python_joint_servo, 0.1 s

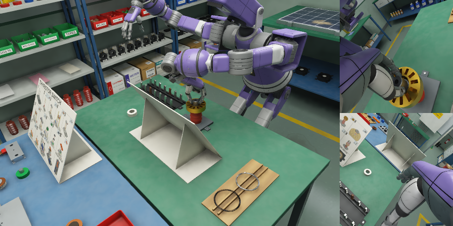R joints 140 83 -64 88 96 -97 -6, 445 -466 337, 0 0 -100, 97 25 0, 96, tips 15 -12 123, 21 106 124, 4 106 125, -13 107 122. L joints 133 3 -102 70 123 -115 -150, 460 4 128, -1 -2 -100, 79 -61 0, 19, tips 18 -30 124, 24 -65 125, 6 -62 125, -10 -43 56. Torso joints 338. Base. Camera 1175 740 794, -49 -65 -58, -76 64 -7
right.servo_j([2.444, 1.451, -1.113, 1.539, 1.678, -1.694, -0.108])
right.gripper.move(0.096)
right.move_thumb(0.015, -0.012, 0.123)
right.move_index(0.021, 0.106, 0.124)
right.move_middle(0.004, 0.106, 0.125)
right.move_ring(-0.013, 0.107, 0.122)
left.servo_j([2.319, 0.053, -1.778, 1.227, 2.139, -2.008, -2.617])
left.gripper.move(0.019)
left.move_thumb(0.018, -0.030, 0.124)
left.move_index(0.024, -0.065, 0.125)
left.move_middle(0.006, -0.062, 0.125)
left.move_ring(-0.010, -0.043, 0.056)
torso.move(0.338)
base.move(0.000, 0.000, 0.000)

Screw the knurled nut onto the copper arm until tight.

left.servo_j([2.321, 0.053, -1.778, 1.229, 2.137, -2.010, -2.616])
left.gripper.move(0.004)
left.move_thumb(0.013, -0.045, 0.119)
left.move_index(0.022, -0.056, 0.123)
left.move_middle(0.006, -0.056, 0.122)
